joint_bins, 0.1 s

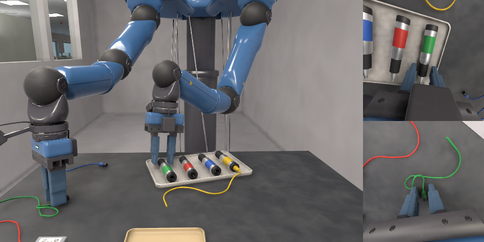R joints 5 57 35 1 -87 -144, 740 -267 879, 9 1 -100, -65 -76 -6, 24. L joints -34 30 87 -3 -107 58, 546 -79 888, 17 -5 -98, 42 -90 12, 32. Torso joints 632. Camera 1213 42 1158, -97 -10 -24, -10 99 -1

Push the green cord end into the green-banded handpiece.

128 128 127 128 129 128 66 128 128 127 128 129 128 87 128
